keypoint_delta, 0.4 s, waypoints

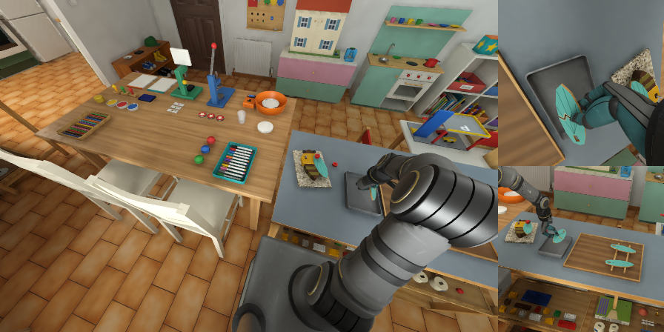R 497 591 339, 75 63 23, -66 74 14, 0, tips 14 33 104, 18 46 105, 4 45 105. Base. Camera 671, 0 80 60, 100 0 0

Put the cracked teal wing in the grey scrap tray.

R500541500497504500503497499t500510496i499493497m500496498 B500501500
